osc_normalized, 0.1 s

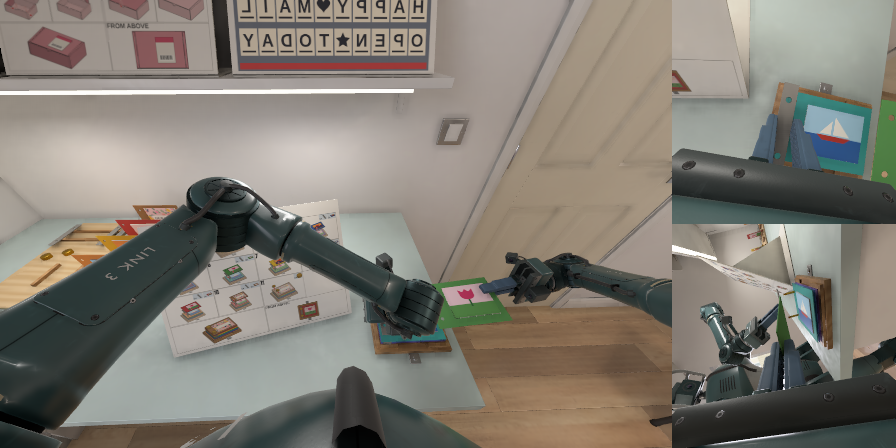R 449 -324 105, -20 97 -16, 3 -15 -99, 4. L 397 -81 84, 49 7 -87, 11 -99 -2, 18. Base. Head 4 39. Camera 115 6 556, 78 5 -63, 7 -100 0

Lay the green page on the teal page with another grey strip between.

[0.000, 0.000, 0.000, 0.000, 0.000, 0.000, 1.00, 0.009, -0.016, -0.020, 0.000, 0.000, 0.000, 0.84, 0.000, 0.000, 0.000, 0.000, 0.000]
